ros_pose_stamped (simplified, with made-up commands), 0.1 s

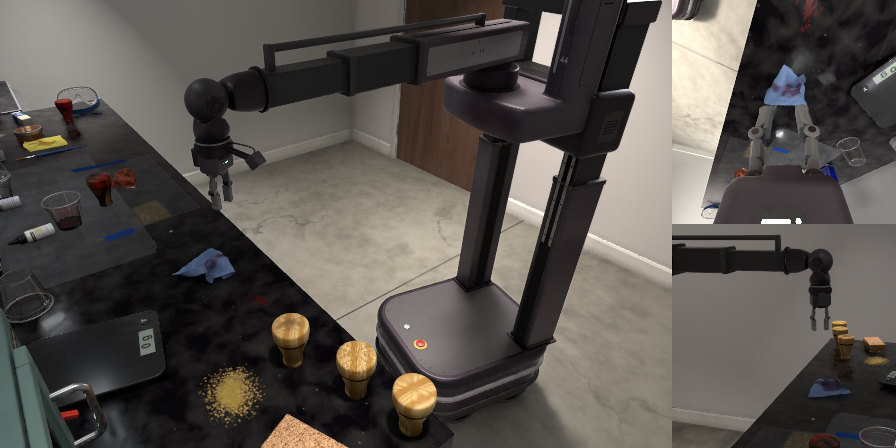R 831 215 1085, 0 0 -100, 70 71 0, 25. Camera 918 1022 1515, -32 -79 -53, -93 38 -1
pose: {position: {x: 0.8310, y: 0.2145, z: 1.0852}, orientation: {x: -0.380, y: -0.925, z: -0.001, w: 0.002}}
gripper: {position: 0.0255}

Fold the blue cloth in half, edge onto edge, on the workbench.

pose: {position: {x: 0.8722, y: 0.1805, z: 1.0850}, orientation: {x: -0.412, y: -0.911, z: -0.001, w: -0.003}}
gripper: {position: 0.0252}
